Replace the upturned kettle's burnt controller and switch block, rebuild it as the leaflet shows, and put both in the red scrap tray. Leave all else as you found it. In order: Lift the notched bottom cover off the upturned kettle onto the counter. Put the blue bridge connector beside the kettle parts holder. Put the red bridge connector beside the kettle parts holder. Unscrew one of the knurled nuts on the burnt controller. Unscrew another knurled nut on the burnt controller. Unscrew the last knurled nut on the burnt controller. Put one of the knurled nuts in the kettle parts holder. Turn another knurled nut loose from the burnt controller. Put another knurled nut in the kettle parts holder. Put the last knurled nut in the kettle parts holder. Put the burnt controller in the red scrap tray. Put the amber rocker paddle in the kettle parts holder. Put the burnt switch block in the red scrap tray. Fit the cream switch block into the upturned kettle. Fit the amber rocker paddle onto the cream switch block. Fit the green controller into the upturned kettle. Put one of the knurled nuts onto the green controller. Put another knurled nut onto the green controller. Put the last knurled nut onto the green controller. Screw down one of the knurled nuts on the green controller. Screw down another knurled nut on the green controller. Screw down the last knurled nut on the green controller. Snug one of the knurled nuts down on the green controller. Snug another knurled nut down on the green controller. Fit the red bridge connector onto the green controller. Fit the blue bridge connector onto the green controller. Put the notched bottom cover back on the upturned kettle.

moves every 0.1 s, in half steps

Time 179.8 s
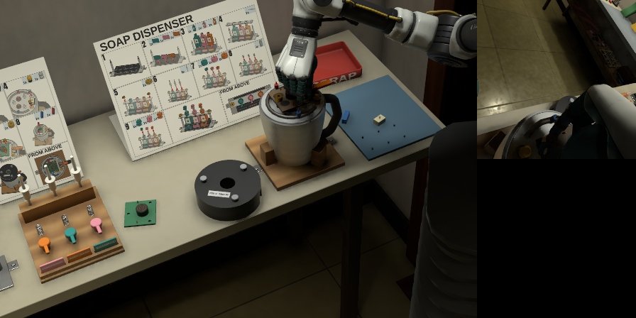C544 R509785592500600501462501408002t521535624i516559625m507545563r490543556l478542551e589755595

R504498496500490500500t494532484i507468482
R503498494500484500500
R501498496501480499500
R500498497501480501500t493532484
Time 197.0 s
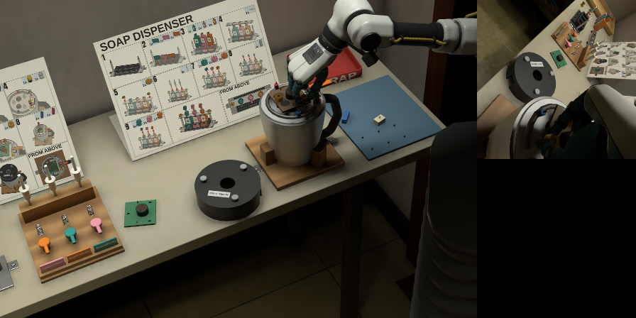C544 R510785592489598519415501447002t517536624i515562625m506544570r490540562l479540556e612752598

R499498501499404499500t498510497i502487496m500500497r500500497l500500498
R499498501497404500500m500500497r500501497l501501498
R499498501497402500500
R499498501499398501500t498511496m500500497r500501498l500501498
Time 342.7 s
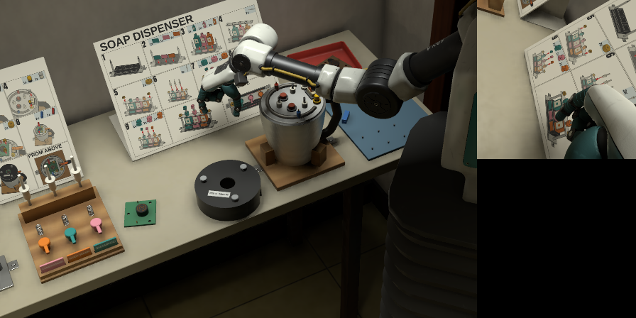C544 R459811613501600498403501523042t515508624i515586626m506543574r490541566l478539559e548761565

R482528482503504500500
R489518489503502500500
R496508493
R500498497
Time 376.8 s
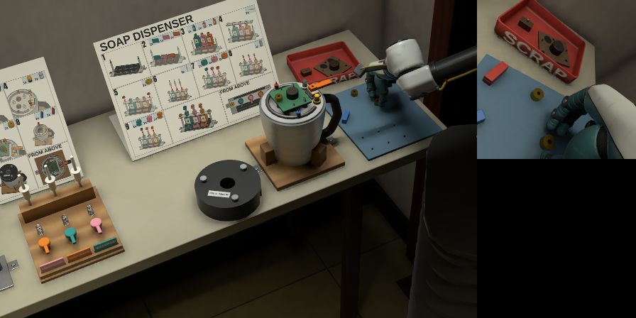C544 R557829638501600499475501597024t515527624i524566625m507566626r490540566l478539559e634747591

R499512499
R497508497t500505500i500495501m500494500
Ri500491501
R500502497t501505500i500495500m500495500
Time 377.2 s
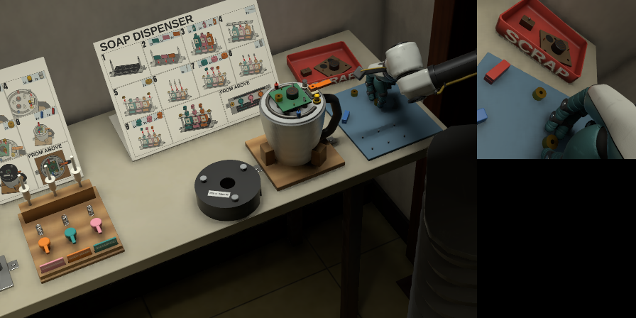C544 R557830638500600499475501597016t515531624i524562626m507561626r490540566l478539559e634750589

R500504497500500500500t500505500i500494499m500495500
Rt500505500
Rt501507498i499494499m500496499r500500499
Rt503522491i498489496m499490494r500500497l501500498
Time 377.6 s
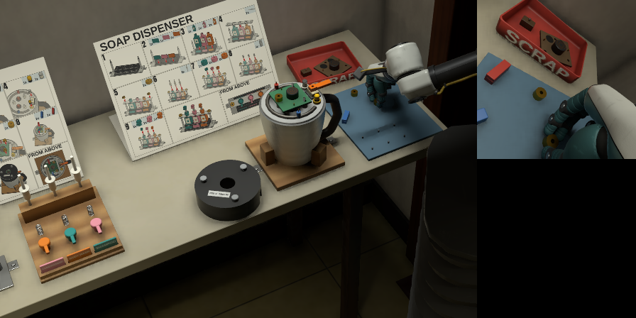C544 R557830638500600500474500597011t515533625i524558625m507559626r490540566l478539559e634750589

Rt504532484i497484493m499484491
Rt503527488i497487494m499487493r500500497l501501497
R500498497t503526489i497486495m499486494r500500497
R500492497t504527489i496486495m498485493r500500497l501500498
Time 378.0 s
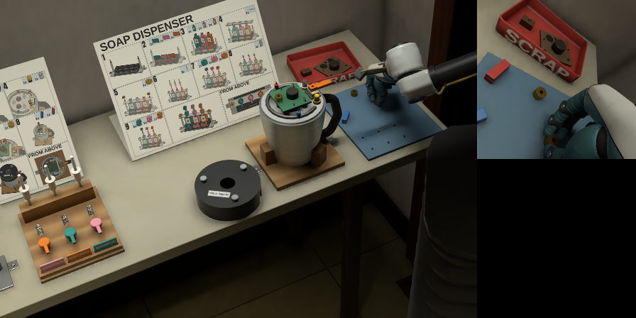C544 R557830638500600500475501597007t514535623i525556625m507559625r490540562l479540556e634750589

R500488497r500500497l500500498
R499484499t505524491i497488495m499486493r500500497l500500498
R499480499t504519493i498489496m500489495l500500498
R499480499t504516494i498491496m500491495r500501497l500501498
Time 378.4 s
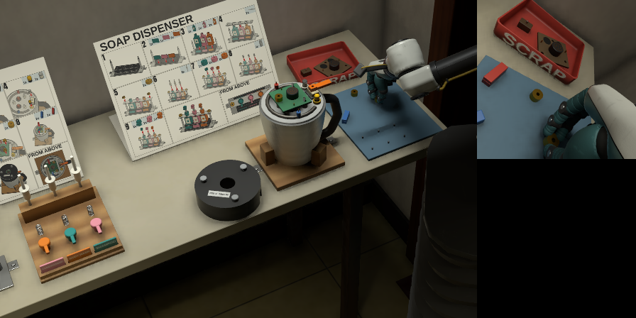C544 R557827638500600499475501597007t514535624i525556626m506559625r490540559l479540554e635746592

R497486497t503513496i497492497m500492497l500501498
Rt503511496i498493497m500493497l500501498
R499496499t502513496m500492497r500501499
Rl500501499
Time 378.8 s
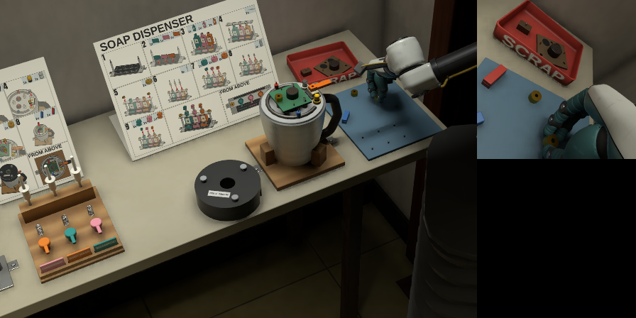C544 R557826638500600499475501597009t515534624i524557625m507558625r490541557l478541551e635745593

Rt502517495i498491497m499491496r499501499
R490488496499496499500t503519493m499491495r499501499
R477474494499490496500
R460458492500482494500t503517494m499491496r500501499
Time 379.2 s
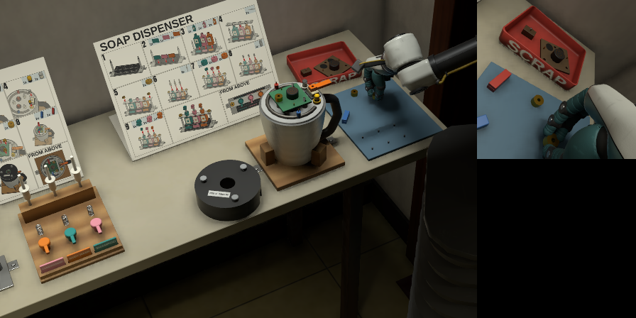C544 R555823638502600499470502595008t515535624i525557626m506559625r490542556l478542551e634743595

R445448488499474493500t502515495
R428438482494466492500
R418428478494458489500m500492496
R409420475496450490500
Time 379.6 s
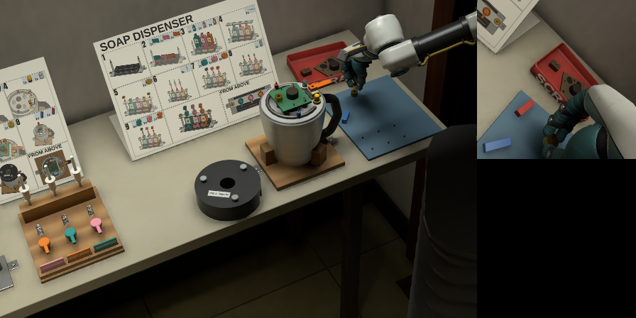C544 R540811634509600497447507585008t515535624i525557626m506558625r490543556l478542551e628738601

R406414469496442490500
R411410465494438492500t502514496m500493497
R416408462496436493500
R423412461497434497500
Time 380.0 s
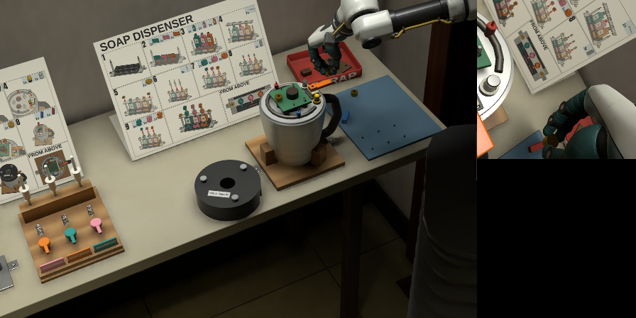C544 R523793627515599500417513554008t515534624i524556625m506558625r490543556l478542551e618734606

R432418458497432500500t502513496i498492497
R440426455497432503500t502512496i498493497m500494497
R445434451497432506500t502511496
R452452447496434507500t502511497i498494498m500495498
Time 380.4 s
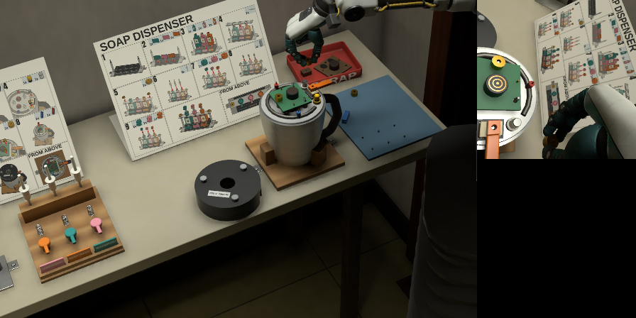C544 R511779619512599504401512510009t515533624i524556625m506558625r490543556l478542551e610734607

R457470441493436510500t503512496
R463488441492442511500t503517495i498491497m499493497
R470502448493452513500t503517494
R479514459493466510500t502516494
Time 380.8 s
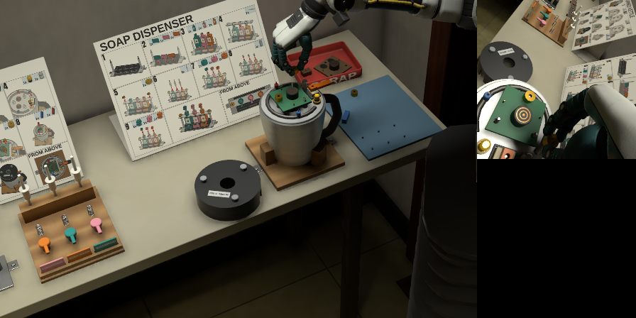C544 R504778608503600502404504472008t515535624i525557626m506558625r490543556l478542551e603741604

R489522475494480506500t502514495
R494520486497490503500t502513496
Ri497491496
Rt503515495
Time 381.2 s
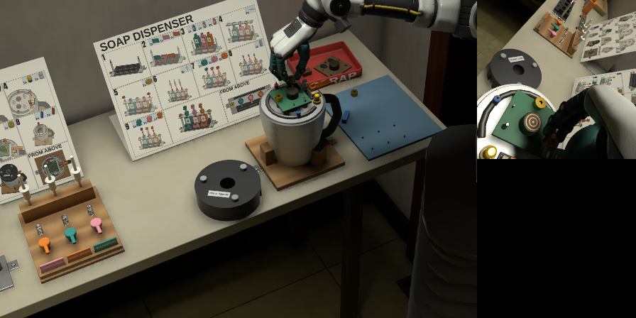C544 R503781605501600501406501465008t515534624i524556625m506558625r490543556l478542551e601746601

hold
hold
Rt503517494i498490496m500492496
Rt503518493
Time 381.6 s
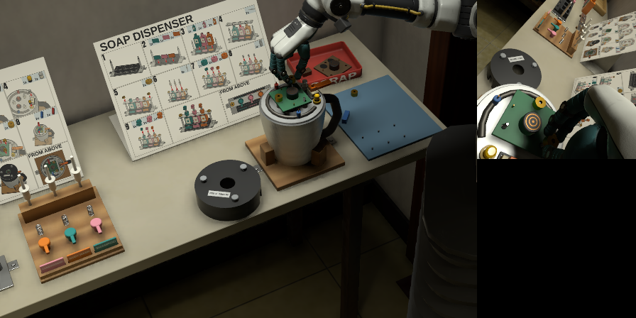C544 R503781605501600501406501466008t515534624i524556625m506558625r490543556l478542551e602746601

R501498496t503519493i498489496
hold
Rm500491496
hold
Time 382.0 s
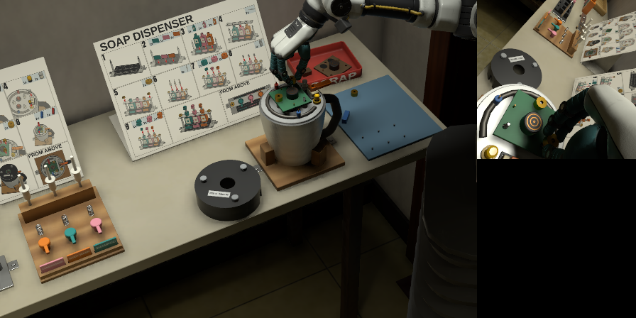C544 R503782605501600501406501466008t515535624i524556625m506558625r490543556l478542551e602746601

hold
R500498500t502517494m500492496
R500500500
R499502499
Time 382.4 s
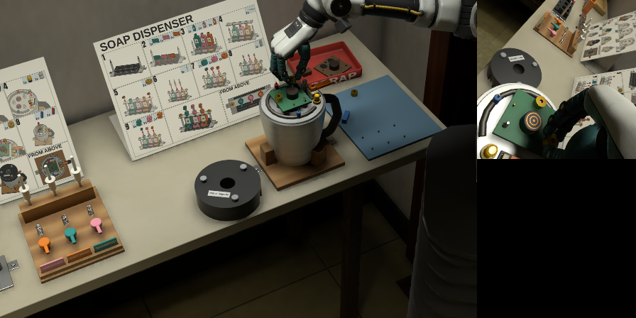C544 R503782606501600501406501466008t515534624i524556625m507558625r490543556l478542551e602746601

R500506497t502516495i497490496
R500506497
R500506497t503515495
Ri498491496m499493497
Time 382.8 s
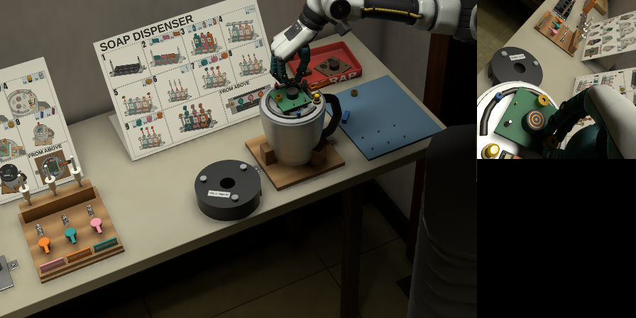C544 R503784605501600501406501466008t515534624i524556625m507558625r490543556l478542551e602747600

R500500497
hold
Rt503517494i497490496
Rt503519493m500492496
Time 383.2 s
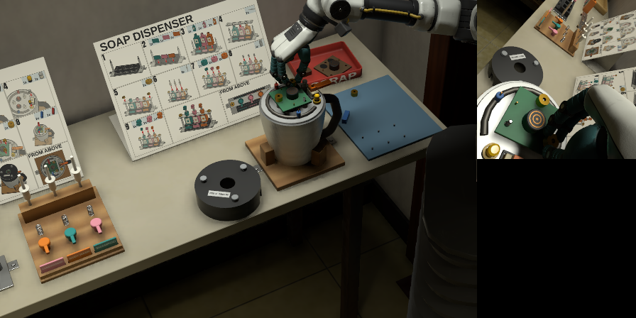C544 R503784605501600501406501466008t515534624i524556625m506558625r490543556l478542551e602747600

R500498497i497489496m500491496
R499502499t503520493
R500504497
R499502499
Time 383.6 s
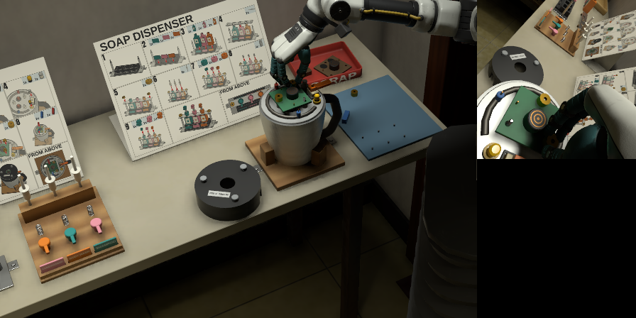C544 R503784605501600501406501466008t515534624i524556625m506558625r490543556l478542551e602748600

R499502499500504500500t502519494m499492497
R499502499500508500500t502517494i498490496m499493497
R500502500500530500500t502517494i498491496m500494497
R500502500500562500500t502515495i498492497m500495498
